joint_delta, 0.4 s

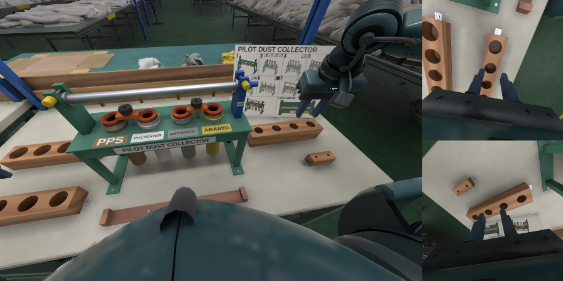R joints 141 72 -125 124 -85 92 -116, 386 -341 205, 20 -16 -97, 29 95 -10, 33. L joints 114 95 -98 120 -84 104 -65, 316 430 163, 0 0 -100, -100 1 0, 36. Torso joints 266. Base. Head -10 48. Camera 107 -13 452, 66 -11 -75, -17 -99 0

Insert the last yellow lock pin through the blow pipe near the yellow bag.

R497650496453521580447500 B500500500
